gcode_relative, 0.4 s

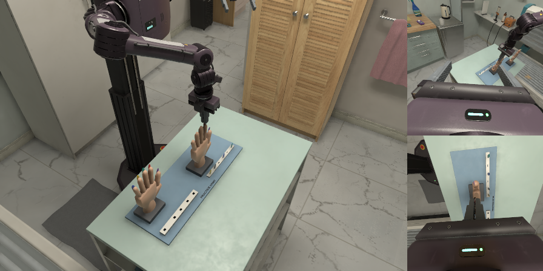R 488 -188 246, 0 5 -100, 100 -3 0, 2. L 416 218 518, 65 -65 -41, -69 -72 5, 110. Base. Camera 968 -987 1107, -36 60 -71, 86 52 0

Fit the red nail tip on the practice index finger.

T1 G91 G1 X0.2 Y-1.0 Z-3.0 A0.0 B0.0 C0.0 S0.0
